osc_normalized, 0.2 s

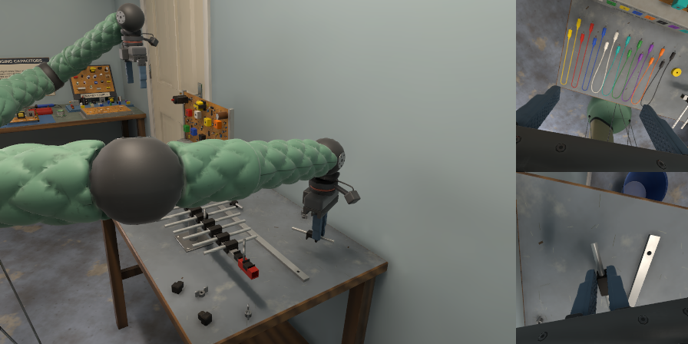R 983 -55 80, 1 0 -100, -68 -73 -1, 15. L 491 534 369, 0 0 -100, 47 -88 0, 110. Camera 674 -834 577, 17 91 -38, 98 -17 3

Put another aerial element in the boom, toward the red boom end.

[-0.257, -0.096, 0.167, -0.011, 0.001, 0.347, 1.00, 0.002, -0.001, -0.001, 0.000, 0.000, -0.001, -1.00]
